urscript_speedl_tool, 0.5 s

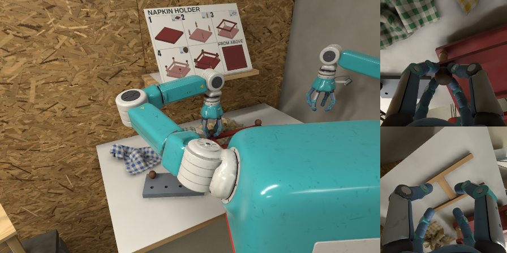R 524 430 912, 0 100 0, -79 0 -61, 51, tips 0 -32 123, 32 0 123, 0 32 123, -32 0 123. L 65 475 801, -1 100 -1, 69 1 72, 22, tips 0 17 122, 17 0 122, 0 -18 123, -18 0 122. Base. Camera 603, -2 49 87, 100 4 0

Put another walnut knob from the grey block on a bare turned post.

speedl(in_tool([0.000, 0.000, 0.000, 0.00, 0.00, 0.00]), a=5) # right
rq_move(153) # right
set_thumb([0.000, 0.000, 0.000]) # right
set_index([0.000, 0.000, 0.000]) # right
set_middle([0.000, 0.000, 0.000]) # right
set_ring([0.000, 0.000, 0.000]) # right
speedl(in_tool([0.000, -0.001, 0.003, 0.00, 0.00, 0.00]), a=5) # left
rq_move(241) # left
set_thumb([0.000, -0.006, -0.004]) # left
set_index([-0.008, 0.000, -0.006]) # left
set_middle([0.000, 0.011, -0.009]) # left
set_ring([0.009, 0.000, -0.006]) # left
set_base([0.000, 0.000, 0.000])
